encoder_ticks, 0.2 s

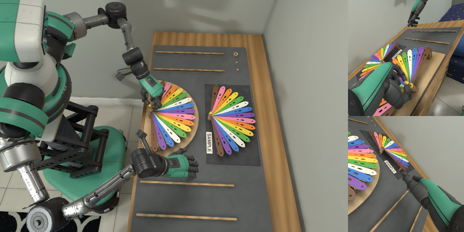R joints 61 55 -31 102 65 -79 9, 585 -275 926, -1 0 -100, 94 35 -1, 0, tips 65 96 80, 23 80 105, 4 84 111, -14 79 106, -32 69 91. L joints 85 48 -74 123 63 -64 51, 468 12 894, -10 -20 -97, -87 49 -1, 3, tips 17 -33 106, 19 -59 108, 6 -44 67, -10 -41 60, -21 -40 55. Torso joints 178. Base. Camera 595 -570 1768, -3 52 -85, 100 4 -1
2737,2677,1695,3206,2788,1144,2152,0,65,96,80,23,80,105,4,84,111,-14,79,106,-32,69,91,3016,2590,1205,3445,2769,1324,2625,3,17,-33,106,19,-59,108,6,-44,67,-10,-41,60,-21,-40,55,178,0,0,2048

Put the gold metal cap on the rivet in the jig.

2737,2677,1695,3206,2788,1144,2152,0,65,96,80,23,80,105,4,84,111,-13,79,106,-32,69,91,3008,2585,1199,3444,2755,1328,2631,1,18,-34,105,19,-55,106,6,-44,67,-10,-41,60,-21,-40,54,178,0,0,2048
